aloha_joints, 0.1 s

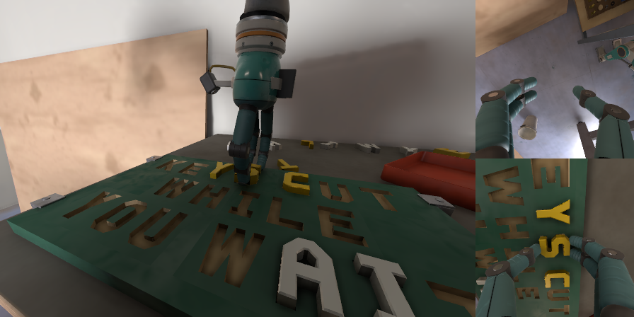R joints 118 28 -78 100 93 -83 97, 403 90 36, 0 5 -100, 100 -1 0, 42, tips 0 -29 145, 12 30 146, -12 30 146. L joints 80 142 -76 98 -58 78 -139, 251 636 153, 0 0 -100, -43 -90 0, 56, tips 0 37 145, 12 -35 147, -12 -36 146. Torso joints 387. Base. Camera 183 31 132, 88 32 -34, 34 -94 0
[1.400, 2.484, -1.331, 1.716, -1.005, 1.359, -2.427, 0.44, 0.000, 0.037, 0.145, 0.012, -0.035, 0.147, -0.012, -0.036, 0.146, 2.054, 0.494, -1.369, 1.740, 1.617, -1.448, 1.698, 0.33, 0.000, -0.029, 0.145, 0.012, 0.030, 0.146, -0.012, 0.030, 0.146, 0.387, 0.000, 0.000, 0.000]

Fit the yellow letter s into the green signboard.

[1.399, 2.483, -1.330, 1.715, -1.005, 1.360, -2.426, 0.44, 0.000, 0.037, 0.145, 0.012, -0.036, 0.147, -0.012, -0.036, 0.146, 2.048, 0.492, -1.373, 1.738, 1.611, -1.444, 1.697, 0.22, 0.000, -0.016, 0.142, 0.012, 0.019, 0.144, -0.012, 0.019, 0.144, 0.387, 0.000, 0.000, 0.000]
